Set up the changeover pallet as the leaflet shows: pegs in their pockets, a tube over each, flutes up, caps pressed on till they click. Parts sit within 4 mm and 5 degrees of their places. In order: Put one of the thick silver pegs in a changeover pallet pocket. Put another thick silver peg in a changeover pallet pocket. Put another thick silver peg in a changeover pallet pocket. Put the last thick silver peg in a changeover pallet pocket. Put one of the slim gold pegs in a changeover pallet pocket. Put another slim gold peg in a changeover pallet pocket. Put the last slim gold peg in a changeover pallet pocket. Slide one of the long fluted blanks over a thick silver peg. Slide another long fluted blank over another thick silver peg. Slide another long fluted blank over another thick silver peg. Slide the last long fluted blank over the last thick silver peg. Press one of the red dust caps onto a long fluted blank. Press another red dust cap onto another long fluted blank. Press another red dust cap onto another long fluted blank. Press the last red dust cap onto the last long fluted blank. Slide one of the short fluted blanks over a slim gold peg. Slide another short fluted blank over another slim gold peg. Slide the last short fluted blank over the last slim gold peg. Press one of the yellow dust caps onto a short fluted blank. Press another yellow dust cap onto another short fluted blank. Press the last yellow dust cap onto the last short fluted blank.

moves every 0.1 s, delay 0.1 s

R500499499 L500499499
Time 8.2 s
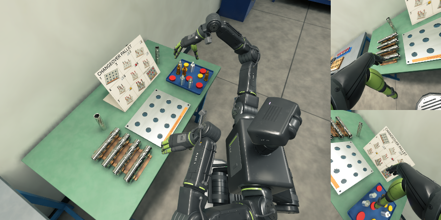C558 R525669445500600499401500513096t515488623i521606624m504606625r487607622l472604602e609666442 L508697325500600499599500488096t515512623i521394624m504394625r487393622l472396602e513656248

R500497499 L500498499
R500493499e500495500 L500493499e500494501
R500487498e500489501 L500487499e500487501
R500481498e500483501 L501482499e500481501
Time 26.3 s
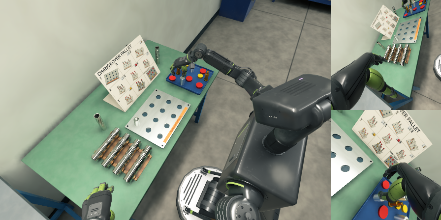C558 R520712459500600500406500533047t515516624i524577626m506578625r490540566l479539560e608686420 L453663260500600500526500403096t515512623i521394624m504394625r487393622l472396602e503648188

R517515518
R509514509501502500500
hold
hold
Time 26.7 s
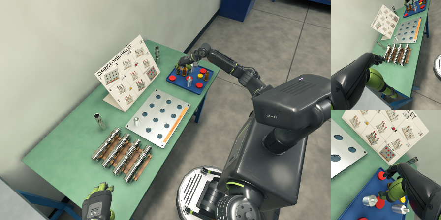C558 R525718465500600500407500537047t515516624i524577626m506578625r490540566l479539560e611687419 L453663260500600500526500403096t515512623i521394624m504394625r487393622l472396602e503648188

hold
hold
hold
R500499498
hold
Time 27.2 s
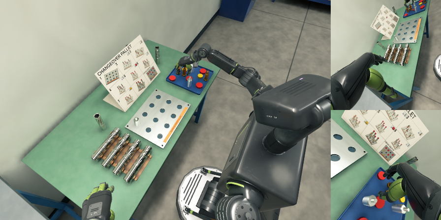C558 R525717464500600501407500537047t515516624i524577626m506578625r490540566l479539560e611687419 L453663260500600500525500403096t515512623i521394624m504394625r487393622l472396602e503648188

hold
R502499499
R507496497500504500500
R515493495500509500500
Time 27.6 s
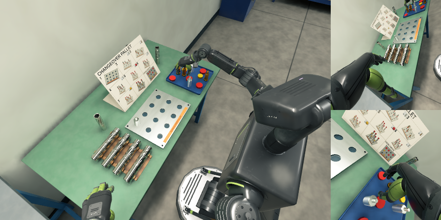C558 R526717464500600501408500540047t515516624i524577626m506578625r490540566l479539560e612686419 L453664260500600500525500403096t515512623i521394624m504394625r487393622l472396602e503648188

R522493492500513500500
R525494491499515500500
R521501492499513500500
R514507495500508500500
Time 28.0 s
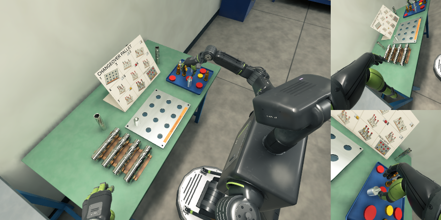C558 R535716460500600500418500557047t515516624i524577626m506578625r490540566l479539560e623684418 L453663260500600500525500403096t515512623i521394624m504394625r487393622l472396602e503648188

R507506498500504500500
R502502499
hold
hold
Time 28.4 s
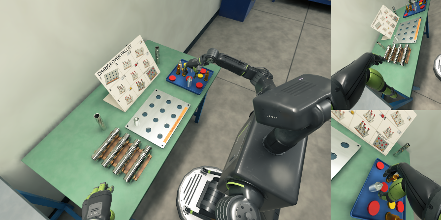C558 R536718460500600500420500560047t515516624i524577626m506578625r490540566l479539560e625684417 L453663260500600500526500403096t515512623i521394624m504394625r487393622l472396602e503648188

R501513500t500505500i500495500m500495500
R501526499
R501530499t500505500i500494500m500495500
R501526500t500504500i500494500m500495500
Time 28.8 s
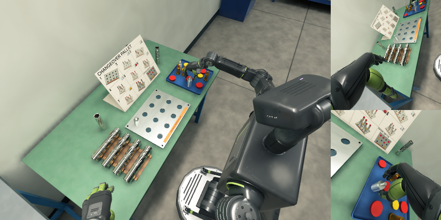C558 R536726460500600500420500560037t515521624i524572626m506573625r490540566l479539560e625688415 L453663260500600500525500403096t515512623i521394624m504394625r487393622l472396602e503648188

R500516499t500504500i500494500m500495500
Rt500504500i500494500m500495500
Rt500504500i500494500m500495500
Rt500504500i500494500m500495500
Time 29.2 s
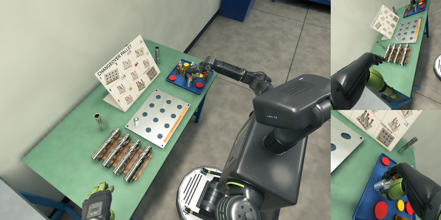C558 R536731460500600500420500560028t515524625i524566626m506568625r490540566l479539560e625689414 L453663260500600500525500403096t515512623i521394624m504394625r487393622l472396602e503648188

Rt500504499i500497499m500499499
Rt501514497i499494498m500495498r500500498l500500498
Rt502524492i498490496m500491496r500500497l501500497
Rt502526492i498487496m500489496
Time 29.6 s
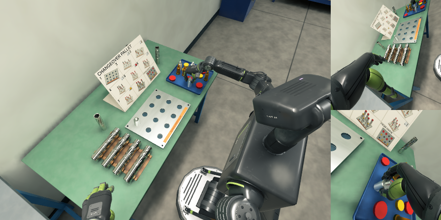C558 R536731460500600500420500560025t515526624i524565626m506567625r490540564l479539558e625689414 L453663260500600500525500403096t515512623i521394624m504394625r487393622l472396602e503648188

R501498500t502526491i498486495m499488495r500500497l501501497
Rt502525492r500500497
Rt503525492l500500498
R501496500r500500497l500500498
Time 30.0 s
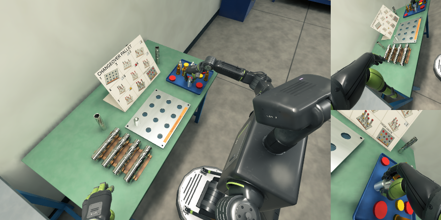C558 R536731460500600500420500560024t515527624i524564625m505566625r490540561l479540555e625689414 L453663260500600500525500403096t515512623i521394624m504394625r487393622l472396602e503648188

R501484500
R500470499r500501497l500501498
R496457496500499500500
R491451491500498500500
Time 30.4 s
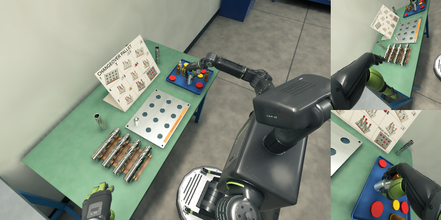C558 R536720459500600500420500560023t515527624i524564625m505566625r490541558l478541553e625685417 L453663260500600500525500403096t515512623i521394624m504394625r487393622l472396602e503648188

R482454484500496500500r500501498l500501498
R473465476500494500500
R465480470500493500500
R461493466500492500500r500501499
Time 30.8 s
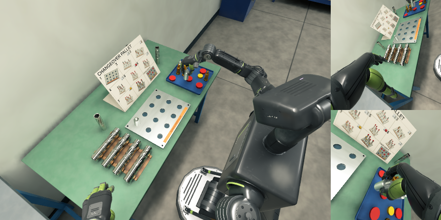C558 R525705450500600500415500553023t515527624i524564625m505566625r490542556l478542551e614684420 L453663260500600500525500403096t515512623i521394624m504394625r487393622l472396602e503648188

R459503465500492500500
R460507465500492501500
R461508465500491501500
R461508465500491501500
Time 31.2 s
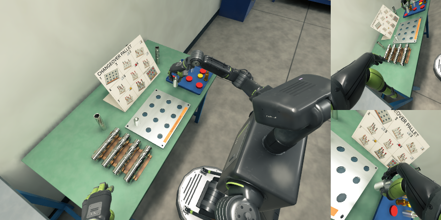C558 R506708435500600500409500542023t515527624i524564625m505566625r490543556l478542551e598690418 L453664260500600500525500403096t515512623i521394624m504394625r487393622l472396602e503648188

R461508466500492500500
R461508465500492500500
R461508466500492501500
R460508466500491501500
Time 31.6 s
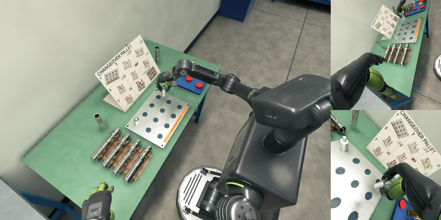C558 R488712420500600500405500530023t515527624i524564625m505566625r490543556l478542551e582694413 L453664260500600500525500403096t515512623i521394624m504394625r487393622l472396602e503648188

R461507466500491501500
R461508465500492501500
R462510467500492501500
R465512469500492501500
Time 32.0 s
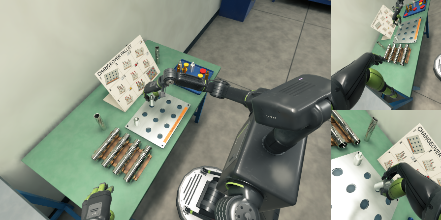C558 R471717405500600500402500517023t515527624i524564625m505566625r490543556l478542551e566695405 L453664260500600500525500403096t515512623i521394624m504394625r487393622l472396602e503648188

R476517478500495501500
R487520488500498500500
R497513497500499500500
hold
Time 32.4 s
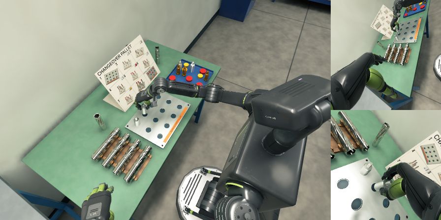C558 R463724398501600500401501512023t515527624i524564625m505566625r490543556l478542551e560696400 L453664260500600500526500403096t515512623i521394624m504394625r487393622l472396602e503648188

R502499501
hold
hold
R501500500
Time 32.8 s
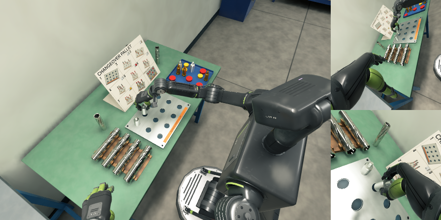C558 R463724398500600500401500512023t515527624i524564625m505566625r490543556l478542551e560696400 L453664260500600500525500403096t515512623i521394624m504394625r487393622l472396602e503648188

R502502499
R502504499
R502504499
R501504499
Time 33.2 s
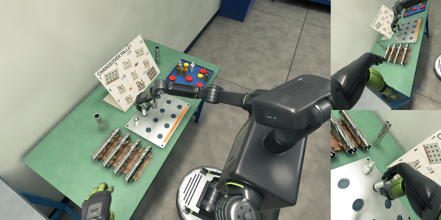C558 R463726397500600500401500512023t515527624i524564625m505566625r490543556l478542551e561697399 L453664260500600500526500403096t515512623i521394624m504394625r487393622l472396602e503648188

R501504499
R502504500
R502504500
R501504501
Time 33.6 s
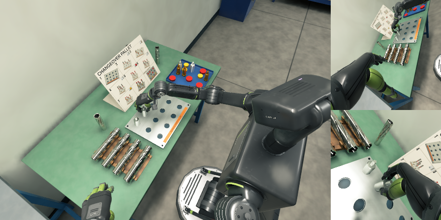C558 R463728397500600500401500512023t515527624i524564625m505566625r490543556l478542551e561698399 L453664260500600500525500403096t515512623i521394624m504394625r487393622l472396602e503648188

R501504500
hold
hold
hold
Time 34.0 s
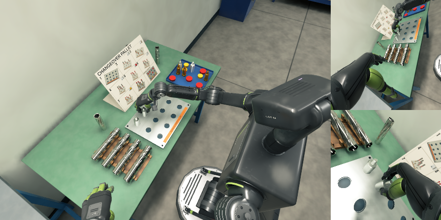C558 R463730397500600500401500512023t515527624i524564625m505566625r490543556l478542551e561698399 L453664260500600500525500403096t515512623i521394624m504394625r487393622l472396602e503648188

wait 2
R502498501
hold
R502498501
hold
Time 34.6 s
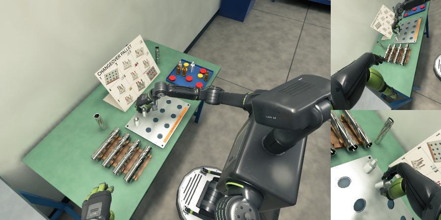C558 R463730397500600500401500512023t515527624i524564625m505566625r490543556l478542551e562698399 L453664260500600500525500403096t515512623i521394624m504394625r487393622l472396602e503648188

hold
Rt501519494i498489497m501491497
Rt500507498i499496499m500497499
Rt500499500i500501500m500501500
Rt500497500i500503500m499503500
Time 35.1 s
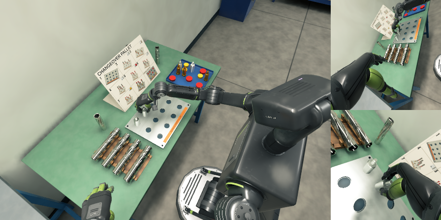C558 R463730397500600500401500512025t515526624i524565625m505567625r490543556l478542551e562698399 L453664260500600500526500403096t515512623i521394624m504394625r487393622l472396602e503648188

Rt500495500i500505500m500505500
Rt500490500i500512500m500511500r500500503l500498504
R501498500t500496500i500507500m501506500r500499503l500499503
R502490501t500495500i500507500m501505500r500498507l501498506
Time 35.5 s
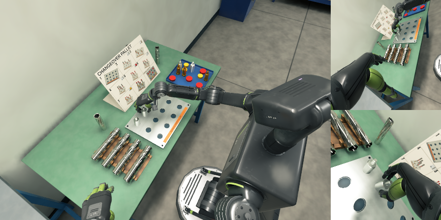C558 R463729397500600500401500512043t515518624i524575625m505576625r490542558l478540553e561698399 L453664260500600500526500403096t515512623i521394624m504394625r487393622l472396602e503648188

R503477502r500499504
R508466509500501500500l500500503
R515461518500503500500r500500502l500500502
R523468528500504500500l500500502
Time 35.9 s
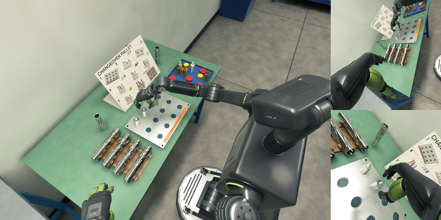C558 R466717401500600500401500514046t515516624i524577625m506578625r490541563l478540557e562694403 L453664260500600500525500403096t515512623i521394624m504394625r487393622l472396602e503648188

R531482536500505500500i499500500r500500502
R535493540500506500500r500500502
R535498541499506499500
R535499541499506499500
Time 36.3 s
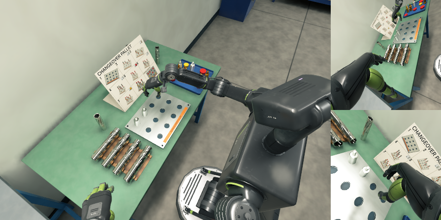C558 R480712418500600500403500522047t515516624i523577625m506578625r490541565l478539559e574693411 L453663260500600500525500403096t515512623i521394624m504394625r487393622l472396602e503648188

R535499542500506500500r500499501
R535499542500507500500e532494514
R535499541500506500500
R536499541500506500500
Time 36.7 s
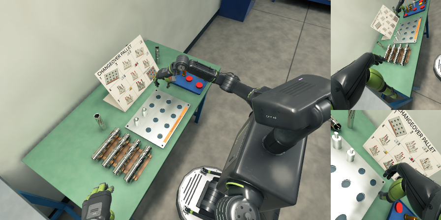C558 R495712436500600500405500532047t515516624i523577625m506578625r490540566l478539559e588691417 L453664260500600500526500403096t515512623i521394624m504394625r487393622l472396602e503648188

R535500541500507500500
R535500542500507500500
R535499541500506500500
R535499541500506500500
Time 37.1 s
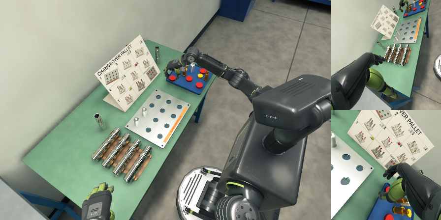C558 R510712454500600500409500541047t515516624i523577625m506578625r490540566l478539559e600688420 L453663260500600500526500403096t515512623i521394624m504394625r487393622l472396602e503648188

R535499541501506500500
R535499541501507499500
R535500541500507499500
R535499541500506500500
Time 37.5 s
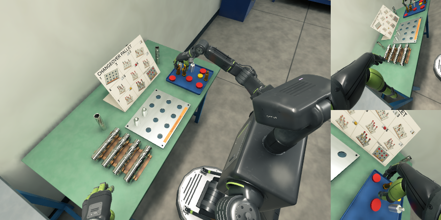C558 R525712472500600500413500550047t515516624i523577625m506578625r490540566l478539559e607684421 L453663260500600500526500403096t515512623i521394624m504394625r487393622l472396602e503648188

R535499541500506500500
R535500541501507500500
R534501540501507500500
R528506532501505500500
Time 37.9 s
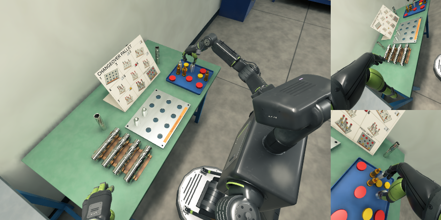C558 R540713491500600500418500558047t515516624i523577625m506578625r490540566l478539559e609680423 L453663260500600500526500403096t515512623i521394624m504394625r487393622l472396602e503648188

R518514520500503500500
R509514509
hold
R501500499
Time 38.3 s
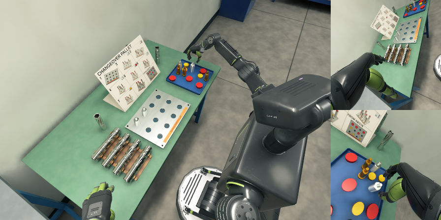C558 R545718496500600499420500560047t515516624i523577625m506578625r490540566l478539559e608680423 L453663260500600500526500403096t515512623i521394624m504394625r487393622l472396602e503648188

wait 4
R500499499
hold
hold
R500500499t500501500i500499500m500499500
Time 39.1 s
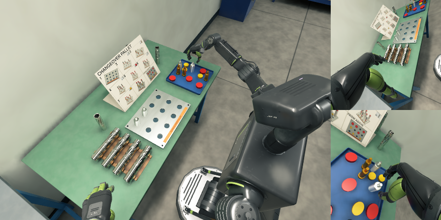C558 R545718496500600499420500560047t515516624i523577625m506578625r490540566l478539559e608680423 L453663260500600500525500403096t515512623i521394624m504394625r487393622l472396602e503648188

R500512498t500505500i500495500m500495500
R500524497501500500500
R500528498t500505500i500495500m500495500
R500526499t500504500i500495500m500496500
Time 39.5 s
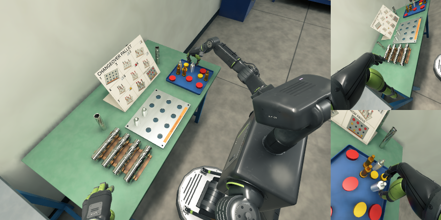C558 R544727496500600500420500560037t515520624i523572625m506573625r490540566l478539559e608683421 L453663260500600500526500403096t515512623i521394624m504394625r487393622l472396602e503648188

R501515499t500504500i500495500m500496500
Rt500504500i500495500m500496500
Rt500504500i500495500m500496500
Rt500504500i500495500m500496500
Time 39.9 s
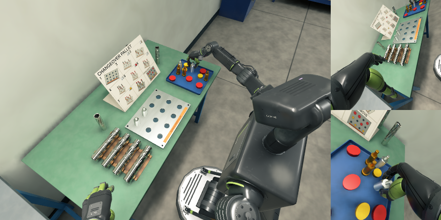C558 R544731496500600500420500560028t515524625i523567626m506568625r490540566l478539559e608685421 L453663260500600500525500403096t515512623i521394624m504394625r487393622l472396602e503648188

Rt500501500i500499500m501500500
Rt501510498i500495499m500497499r500501499
Rt502520494i499491497m500492497r500500497l501500497
Rt502526491i498487495m499488495
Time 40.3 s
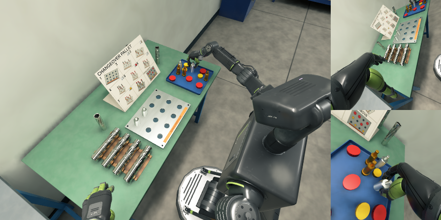C558 R544731496500600500420500560025t515526624i524566626m506567625r490540565l479539558e608685421 L453663260500600500525500403096t515512623i521394624m504394625r487393622l472396602e503648188

Rr500500497
Rt502525492i498486496m500487495r500500497l500500498
Rt502524492l500500498
R500496499r500500497l500501498
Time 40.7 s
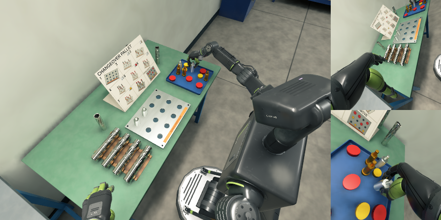C558 R544731496500600500420500560024t515527624i524565625m506567625r491540561l479539555e608685421 L453663260500600500525500403096t515512623i521394624m504394625r487393622l472396602e503648188

R500484499
R500469499r500500497l500501498
R496455496
R492449490
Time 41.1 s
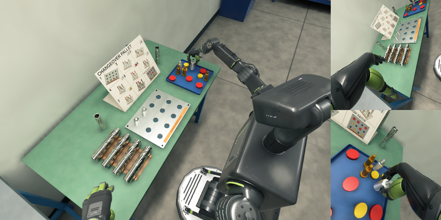C558 R544719495500600500420500560024t515527624i524565625m507567625r491540558l479541553e609681422 L453663260500600500525500403096t515512623i521394624m504394625r487393622l472396602e503648188

R484451482t503525492r499501499l500501498
R476459474
R468472467
R464484462r500501499e489502500
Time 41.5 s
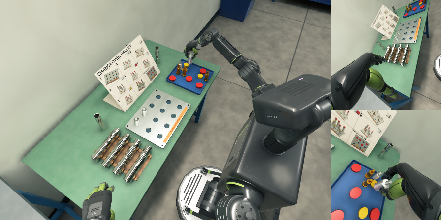C558 R534702485500600501420500560024t515527624i524565625m507567625r490541557l478542551e607678424 L453663260500600500526500403096t515512623i521394624m504394625r487393622l472396602e503648188

R463491460e487505499
R464496460e483507498
R463498460r500502499
R462498460499500501500
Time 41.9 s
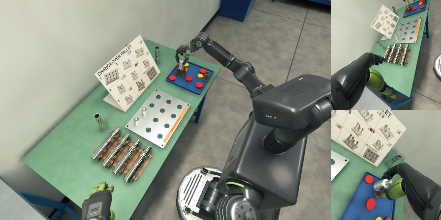C558 R517700468500600501420500560024t515527624i524565625m507567625r490542556l478542551e600681423 L453663260500600500525500403096t515512623i521394624m504394625r487393622l472396602e503648188

R462499460
R462499460
R463500459
R464503460
